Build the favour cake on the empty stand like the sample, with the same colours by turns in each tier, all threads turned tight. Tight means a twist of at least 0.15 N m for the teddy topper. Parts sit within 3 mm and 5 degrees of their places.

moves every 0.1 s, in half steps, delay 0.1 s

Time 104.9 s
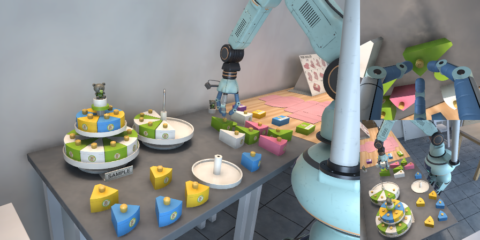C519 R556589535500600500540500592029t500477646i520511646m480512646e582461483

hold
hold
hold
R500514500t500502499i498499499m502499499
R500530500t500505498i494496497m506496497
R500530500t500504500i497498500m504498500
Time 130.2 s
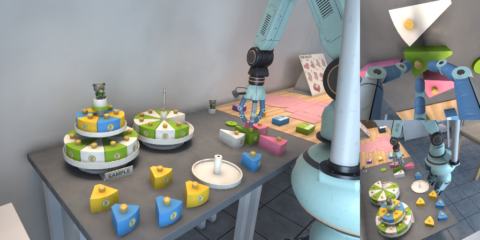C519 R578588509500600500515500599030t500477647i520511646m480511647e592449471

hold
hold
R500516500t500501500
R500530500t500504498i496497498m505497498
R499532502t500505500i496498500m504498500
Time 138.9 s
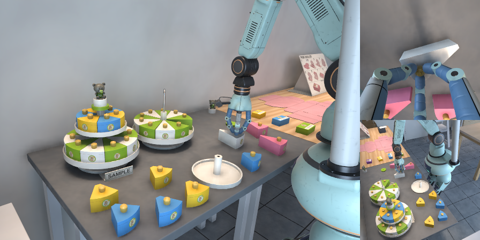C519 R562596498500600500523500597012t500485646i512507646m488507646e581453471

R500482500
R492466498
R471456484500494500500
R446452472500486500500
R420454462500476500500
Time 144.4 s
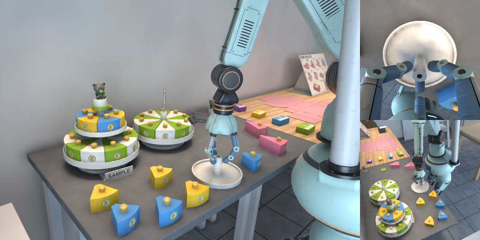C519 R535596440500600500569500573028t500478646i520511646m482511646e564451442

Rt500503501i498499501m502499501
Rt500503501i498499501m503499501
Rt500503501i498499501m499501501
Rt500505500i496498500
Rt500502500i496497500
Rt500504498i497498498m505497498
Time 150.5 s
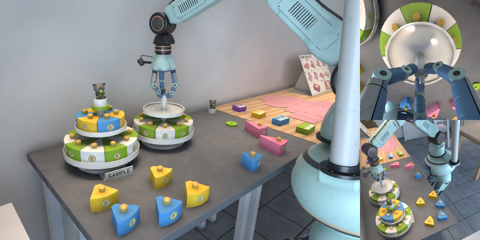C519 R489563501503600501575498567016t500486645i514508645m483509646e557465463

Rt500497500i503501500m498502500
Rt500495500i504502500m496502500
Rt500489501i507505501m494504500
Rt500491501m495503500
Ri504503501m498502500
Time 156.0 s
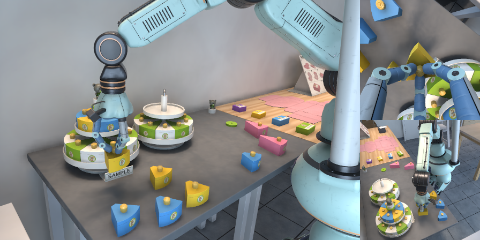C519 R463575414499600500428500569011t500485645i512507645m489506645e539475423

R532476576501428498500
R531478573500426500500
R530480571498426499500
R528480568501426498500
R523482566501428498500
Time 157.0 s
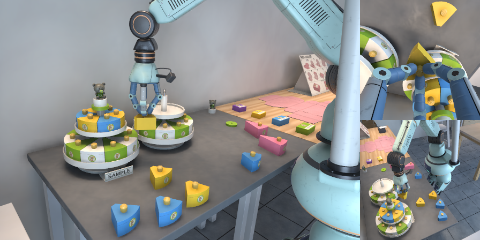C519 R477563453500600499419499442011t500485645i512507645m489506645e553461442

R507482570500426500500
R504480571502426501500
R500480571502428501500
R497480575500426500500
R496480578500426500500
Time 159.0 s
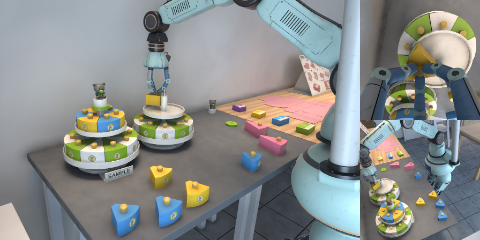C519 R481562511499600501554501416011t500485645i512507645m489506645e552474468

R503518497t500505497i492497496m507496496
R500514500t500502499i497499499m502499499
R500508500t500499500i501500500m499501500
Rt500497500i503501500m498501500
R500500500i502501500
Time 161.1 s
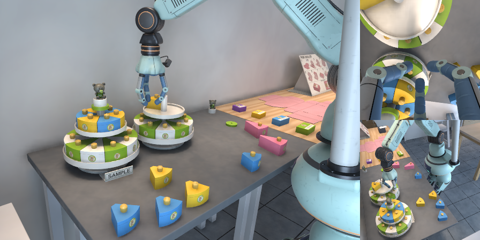C519 R479562468500600501538500408029t500478646i519511646m480511647e554461448

R492534388500518500500
R492534388500516500500
R493536391498516499500
R491536390497516501500
R493534391499516502500
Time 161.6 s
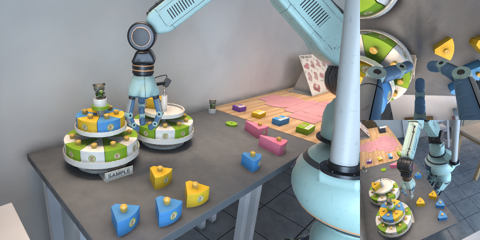C519 R477572437500600501522501403029t500478646i520511646m480511647e550462436

R492534388500516500500
R491534390498514499500
R491536390498514499500
R492536388500512500500
R494536389499508502500
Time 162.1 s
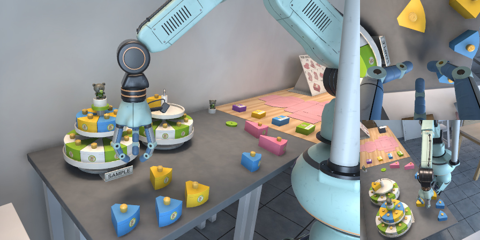C519 R475581406500600500508500400029t500478646i520511646m480511647e544469422

R493532397499506502500
R494528414
R495520437
R498510468
hold
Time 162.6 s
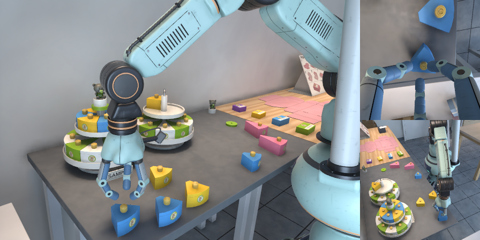C519 R473589381500600501503501400029t500478646i520511646m480511647e539477407

R500500500
hold
R500502500m501500500
R499516502t500503499i496498499m505497498
R497528501t500504500i497498500m504498500
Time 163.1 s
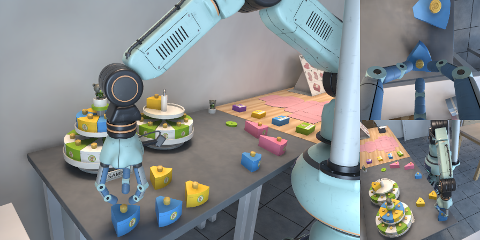C519 R473590379500600500503500400029t500478646i519511646m481511647e539478407

R497530501m504498500
R500522500t500508501i493496501m503498501
R500514500t500504500i497498500m504498500
R500508500t500505500i496498500m504497500
Rt500501499m501499499
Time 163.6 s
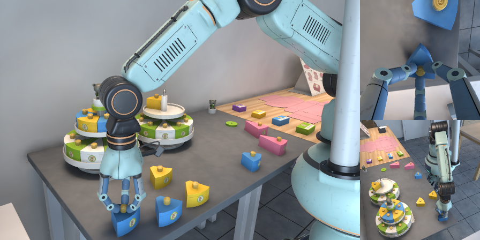C519 R473596379500600500503500400015t500485647i514508647m486508647e537482406

Rt500505498i493497497m505497497
Rt500508496i489494494m510494494
Rt500507497i491495495m509495495
R500498500t500507497m509495495
R500480500i491494495
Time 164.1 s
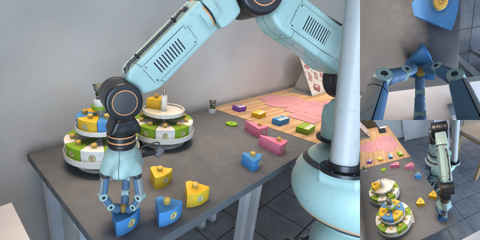C519 R473597379500600500503500400012t500487646i512507646m487507646e537482406

R499460504500502500500m509495495
R501438523500506500500m510495495
R501422549500512500500t500507496
R502424578500530500500t500508496
R504440598501546498500i490493494
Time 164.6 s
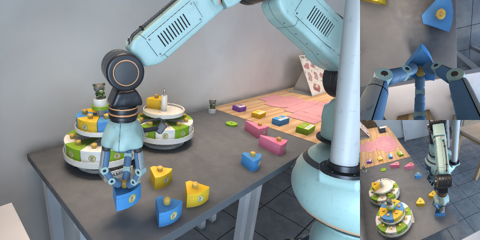C519 R473582387499600500495500400012t500487646i512507646m487507646e541474410

R505458609501560498500
R506468613500568500500t500508496i489493494m511494494
R504474613500572500500t500509495i488492493m512493493
R505478609501576498500
R504480604501576498500t500509496
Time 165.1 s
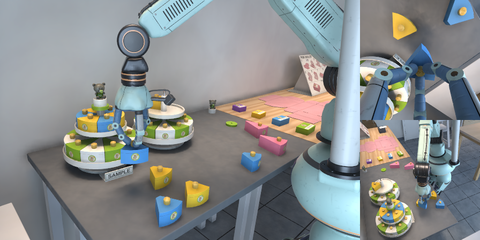C519 R474571417500600500438499421011t500487646i512507646m487507646e547464426

R504480598502574501500
R503480595502574501500
R502480597501574498500
R504480600501576498500
R503480602502576501500
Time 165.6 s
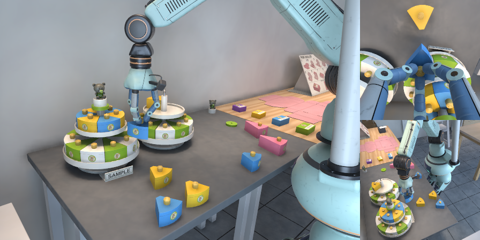C519 R475566445500600499402500481011t500487646i512507646m487507645e551462438

R504478606502576501500
R504476613502574501500
R504478617501570498500
R504480617501564498500
R503486614502548501500
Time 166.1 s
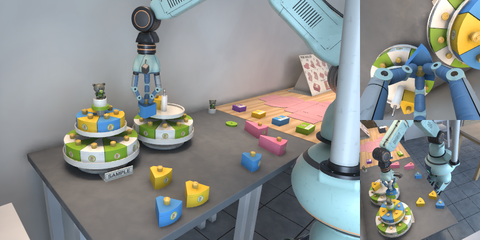C519 R476560475500600499413501549011t500487646i512507646m487507645e552463451

R504494606502532501500
R504510579
R502522551502504501500
R501516523i489492493m512494494
hold
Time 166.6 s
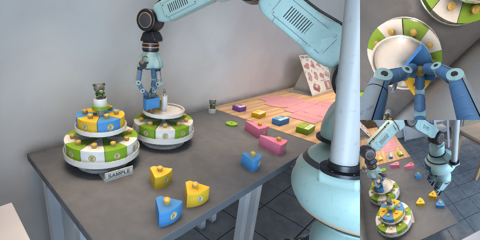C519 R477561497500600500425500566011t500487646i512507646m487507645e551471461

hold
hold
hold
R498500499
hold
hold
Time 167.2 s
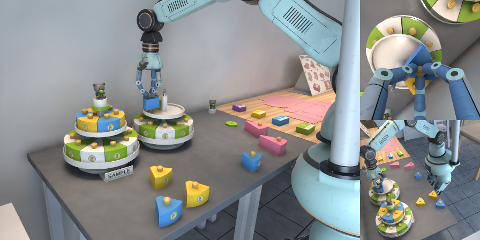C519 R476561497500600500425500566011t500487646i512506646m487507646e551471462

hold
R505506504496494499500
R508512507494490498500
R506516506
R503518503498498499500t500507496i491494495m509496495
R500514500t500502499i497498499m503499499
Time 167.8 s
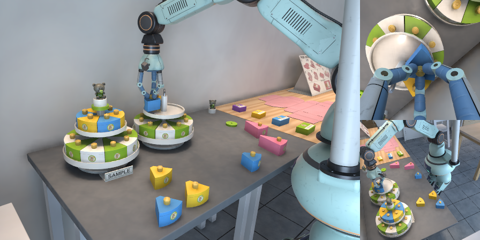C519 R478563498501600498422502562011t500487646i512506646m487507646e550472463

R500508500t500499500i501501500m499500500
Rt500497500i503502500m497502500
R500502500t500496500i504502500m496502500
hold
Rt500497500m499501500
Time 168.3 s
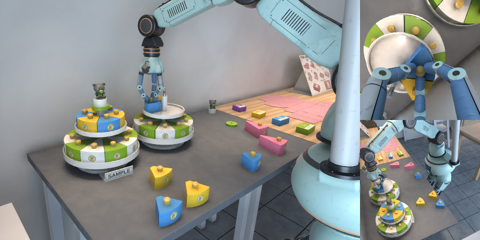C519 R478566498501600497422502562017t500484646i515508646m485509646e550473463

R500496500t500495500i504502500m497502500
R500476500504500501500i503502500
R501454496506500502500
R504450480m498501501
R507462460
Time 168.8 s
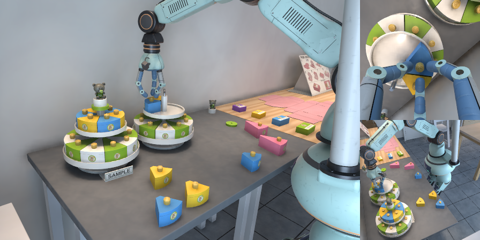C519 R478561498500600500422500562027t500478646i519511646m481511646e552470462

R510486436
R513510414i501501500
R516532404
R517544402
R516550404
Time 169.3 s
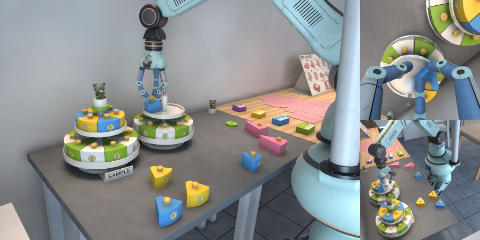C519 R481559479500600500422500562029t500478646i520511646m480512647e556461453

R517554402
R516554404
R516554404
R516554404
R516556404500500500500
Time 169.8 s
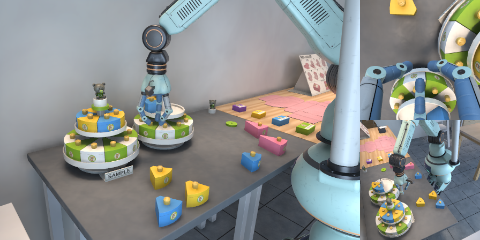C519 R486574453500600500422500562030t500478646i520512646m480512647e554459444

R516554406
R516548413
R513540427
R509530446
R505518472
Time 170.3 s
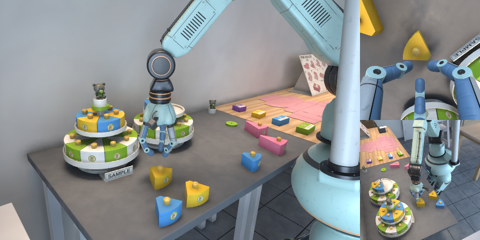C519 R490588429500600500422500562030t500478646i520512646m480512647e549462433

R501506492
hold
R500498500
hold
hold
R500516500i498499500m502499499
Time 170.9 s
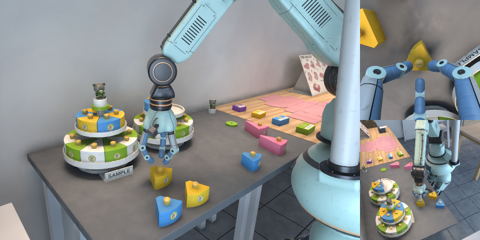C519 R490590425500600500422500562030t500478646i520512646m480512647e548463432

R503530499t500504499i494497498m507496497
R503530499t500504500i496498500m504497500
R500522500t500509501i492495501m508495501
R500514500t500501500i499499500m501500500
R500508500t500505498i492495497m507496497
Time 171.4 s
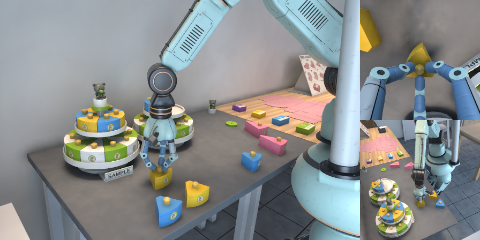C519 R491596425500600500422500562017t500484647i514508647m486508647e546466432

R500504500t500501499i498499499m502499499
Rt500505499i494497498m506497498
Rt500508498i491495496m509495496
Rt500509497i490494495m510494495
R500498500m510494495
R500484500i490494494m511493494
R499464504t500509496i489494494
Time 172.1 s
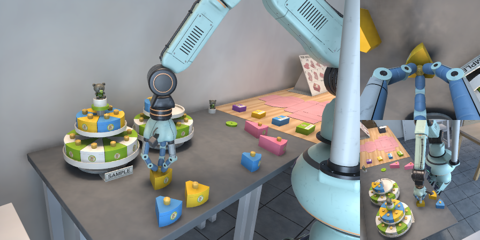C519 R491596425500600500422500562012t500485646i512507646m488507646e545467432

R498436518500504500500
R497420537500512500500
R493416561500526500500
R491426579500540500500t500510495i488493493m513493493
R489436593501554498500
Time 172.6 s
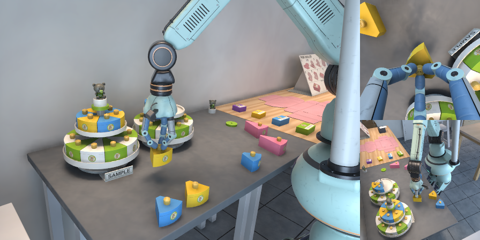C519 R490579433499600500428500570011t500486646i512507646m488507646e554458435

R489448599501564498500
R488454603500570500500
R490456604502572501500
R490460604503570499500
R492466604501566498500
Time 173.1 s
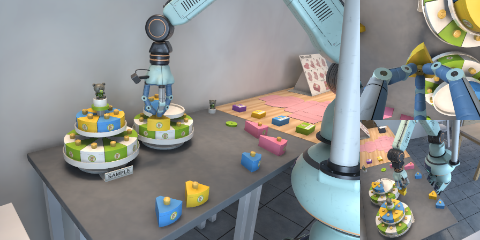C519 R487564460500600500481500598011t500486646i512507646m489507646e559456446

R495476601500554500500
R497488594502542501500
R503506570502522501500
R506518546
R506516521
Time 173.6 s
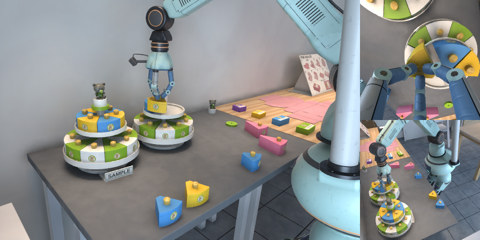C519 R486560485500600499526501597011t500486646i512507646m489507646e558460456

hold
hold
hold
R498502508499498497500
R496506513
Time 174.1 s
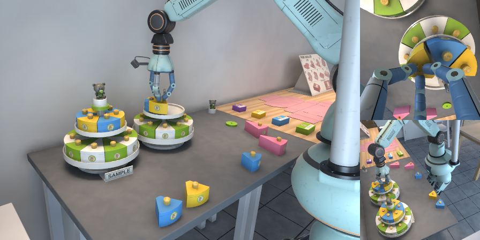C519 R486562488500600500525500597011t500486646i512507646m489507646e558461457

R497514510498498499500
R501518503t500508496i491494495m509494495
R502514501t500503499i497498499m503498499
R500508500t500499500i501501500m499501500
Rt500497500i503502500m497502500
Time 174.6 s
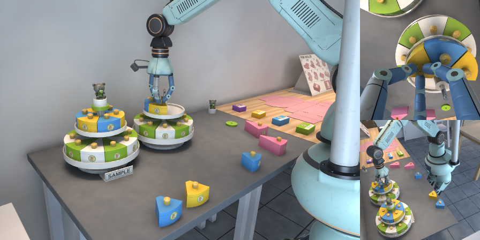C519 R486565490501600499524501597012t500486646i512507646m488507646e556464459

Rt500496500i503502500m497502500
hold
Ri502501500m498501500
R500496500t500496500i504502500m496502500
R500480500502500501500i504502500m496502500
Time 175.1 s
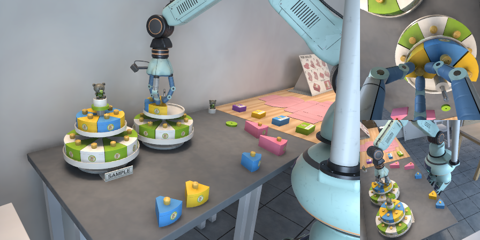C519 R486565490501600499524501597020t500481646i515509646m485509646e556464459

R501464496
R503472478502498501500
R504494455502494501500t500499500m499501500
R507512427500486500500i501500500
R511524401500480500500
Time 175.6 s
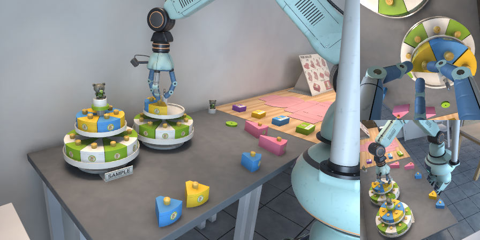C519 R486560485500600500522500598028t500478646i519511646m481511646e559460455

R512532386500472500500
R512534384498468499500
R513536382498464499500
R513536382500462500500
R513538380500462500500
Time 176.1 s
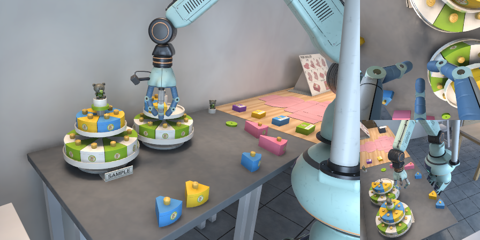C519 R490569455500600500495500600029t500477646i520511646m481512646e559455444

R513536382498462499500
R512536384498462499500
R512536384498464499500
R513538382497464501500
R512536384497468501500
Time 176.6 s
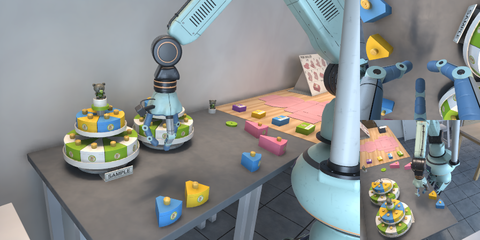C519 R493579422500600501460499591029t500477646i520511646m481512646e555456430

R513536382498474499500
R512536386498480499500
R509530408500488500500
R508520431
R503510463
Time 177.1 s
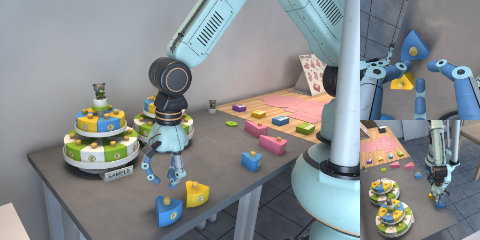C519 R497589392500600501440499580029t500477646i520511646m481512646e550462415

hold
hold
hold
hold
hold
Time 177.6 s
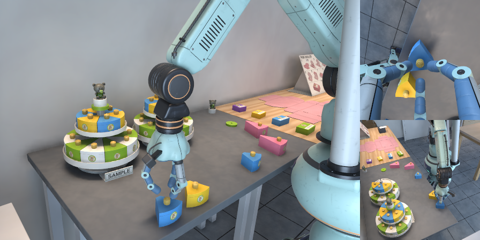C519 R497590387500600501440500580029t500477646i520511646m481512646e550463412

R500516500t500502500i498499500m501498500
R499532502t500505499i494497498m506496498
R499532502t500504500i497498500m503498500
R500524500t500509501i492496501m508496501
R500514500t500501500i499499500m501499500
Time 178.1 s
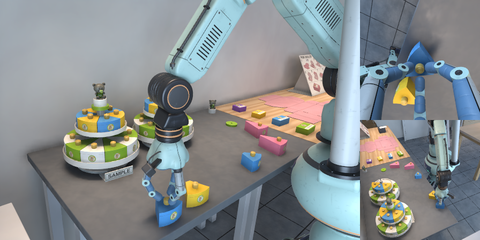C519 R497595387500600500440500580021t500481646i516509645m484509646e547466412

R500508500t500503500i498499500m502499500
Rt500502499i498499499m502498499
Rt500507498i493496497m507496497
Ri492496497m508495497
Rt500507497i492495496m509495496
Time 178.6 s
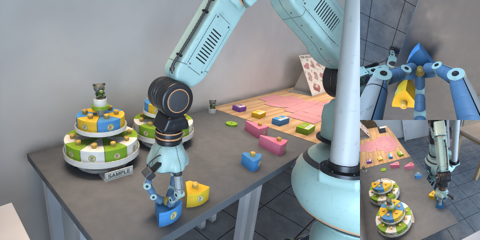C519 R497597387500600500440500580013t500486646i513507646m487507646e546467411

R500498500t500507497i491495496
R501484503m509495495
R502470507t500508496i491495495
R502460528i490495495m509494495
R504458552
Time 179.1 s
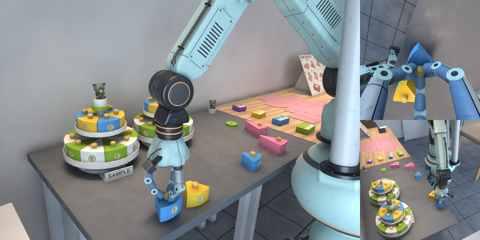C519 R497593389500600500440500580012t500486646i512507646m488507646e548465412

R506456578
R507456597i490495494m510494494
R507458607t500508496i489495494m510493494
R509460610t500509495i488494493m511493493
R509462610500500500500t500510495m512492493
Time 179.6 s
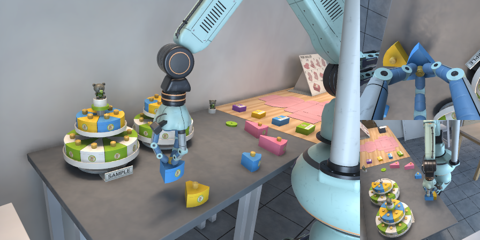C519 R499581413500600500440500580011t500486646i512507646m488507646e556456425

R510464606
R507464607
R507464607
R507464609
R507462607
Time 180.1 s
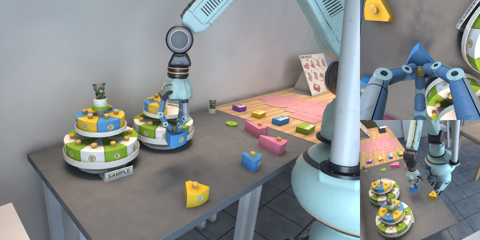C519 R501570443499600500440500580011t500486646i512507645m488507646e565450439

R509464608
R507464609
R505466609
R504470611
R498482602501500498500
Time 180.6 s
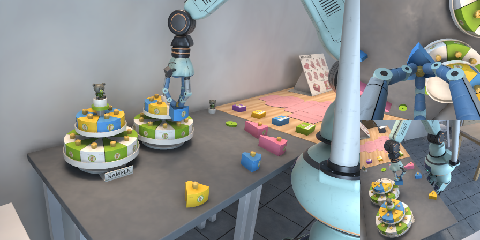C519 R503560474500600500440500580011t500486646i512507645m488507646e570449449

R491494587
R484510564
R481520540
R488516517
hold
